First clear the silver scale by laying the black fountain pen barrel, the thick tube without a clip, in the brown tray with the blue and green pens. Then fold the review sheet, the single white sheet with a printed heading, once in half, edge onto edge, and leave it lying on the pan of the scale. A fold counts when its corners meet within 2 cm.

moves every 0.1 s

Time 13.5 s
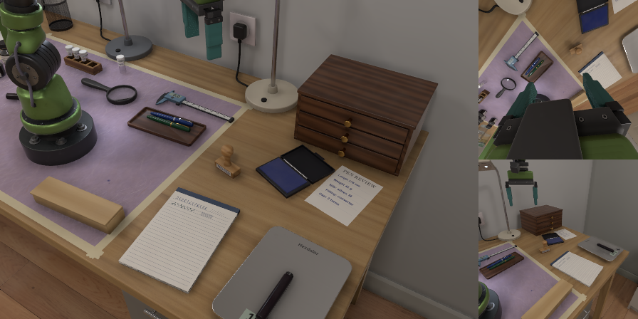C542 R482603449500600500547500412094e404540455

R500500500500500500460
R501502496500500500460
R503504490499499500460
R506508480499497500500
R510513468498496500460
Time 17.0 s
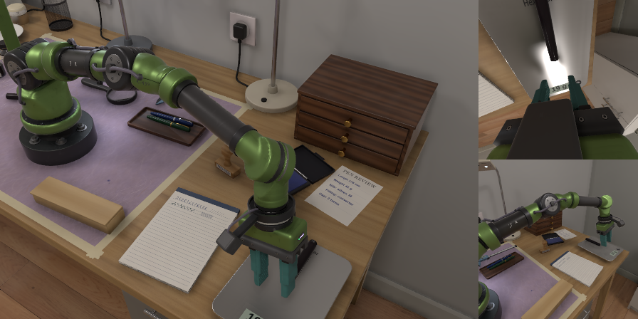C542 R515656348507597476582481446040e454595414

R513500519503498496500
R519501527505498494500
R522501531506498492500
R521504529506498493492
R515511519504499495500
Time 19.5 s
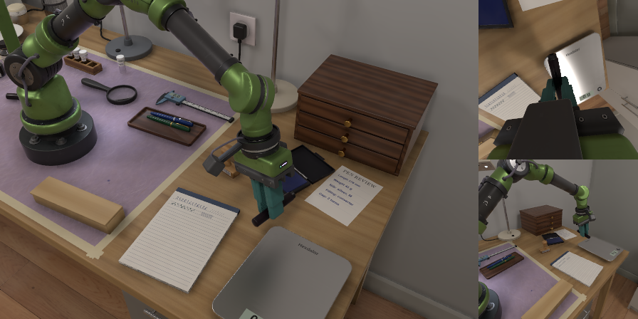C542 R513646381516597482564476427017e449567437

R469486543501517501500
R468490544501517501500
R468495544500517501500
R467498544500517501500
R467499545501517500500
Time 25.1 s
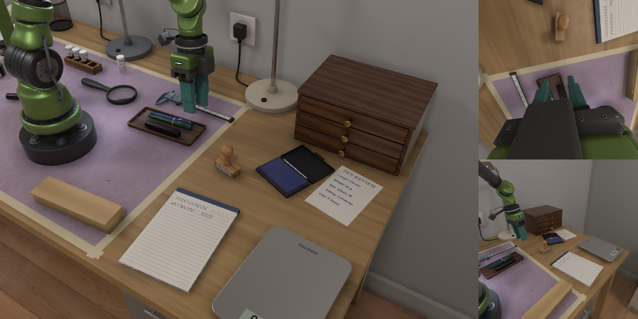C542 R478643452502598480448484416044e411544475

R549496475498502494540
R550499475499502494540
R550501474499503494532
R550501474499503494500
R550501475499502493500
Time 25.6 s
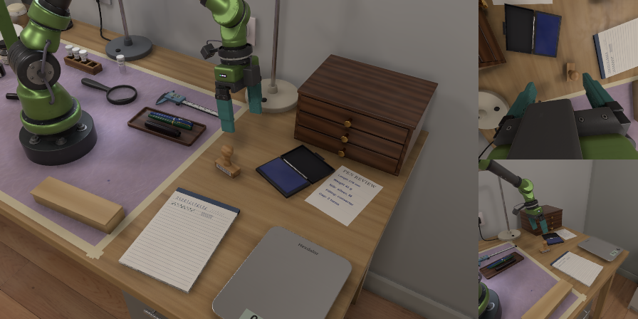C542 R505642438511597478442488419094e431553478

R550501475499502493500
R550502475499502494500
R550504475499502494500
R549509475499503493500
R548515476499503493500
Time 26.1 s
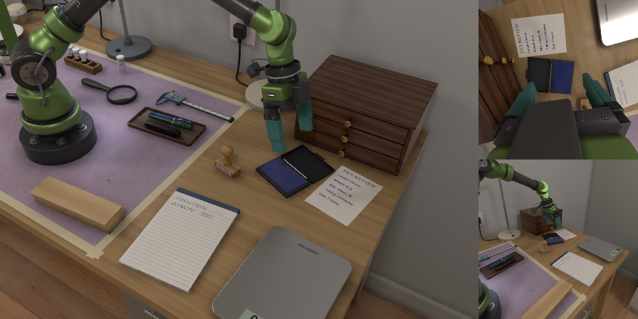C542 R531645424520595475437493422094e449567471

R546522477499502493500
R545526478499502493500
R543529479499503493500
R540530480499503494500
R532527485499502495500
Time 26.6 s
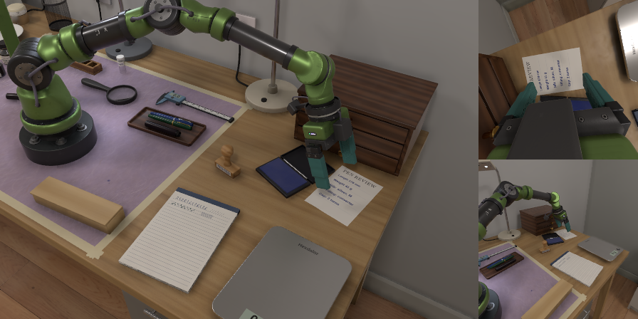C542 R553659413528592472433498425094e464590458

R524522489500501495500
R516518494
R509517497
R504516499
R501513499
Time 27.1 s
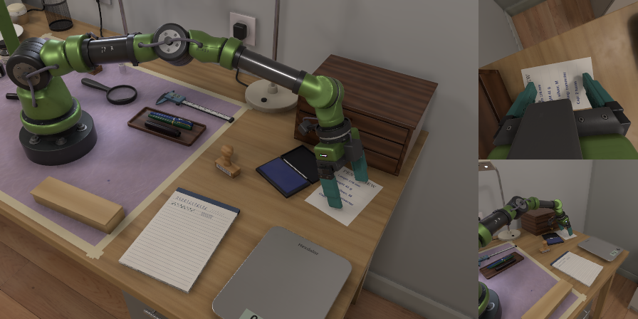C542 R558668410531591472433500426094e468603451

R501507500
R500503501
hold
hold
R500503498500501500500
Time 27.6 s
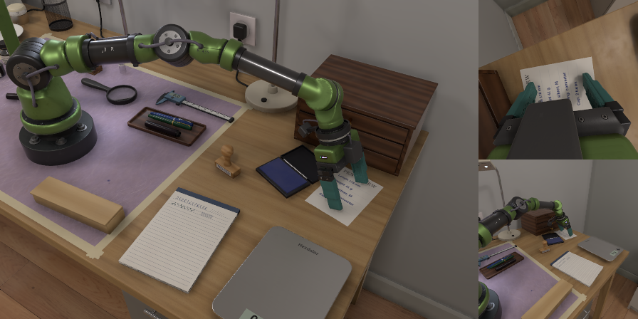C542 R559669410531591472433500426094e468604451

R500503495
R500503493500500500500
R500503492
hold
hold
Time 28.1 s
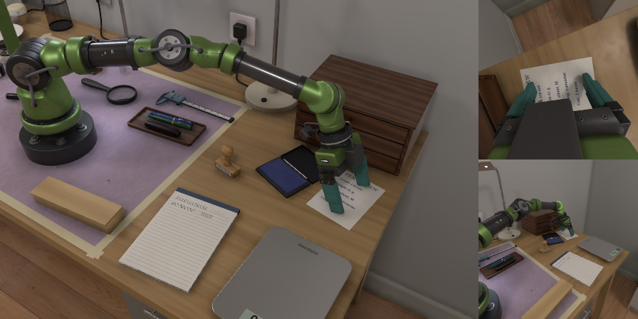C542 R559669407532591471433500426094e468605449

hold
R500503499500500500490
hold
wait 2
R499503500
hold
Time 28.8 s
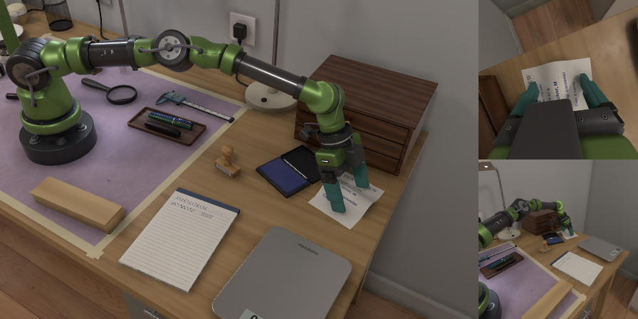C542 R559669407532590471433500426084e468605449

R499503500501500500490
hold
R500503500500500501490
hold
R499503500500501500497
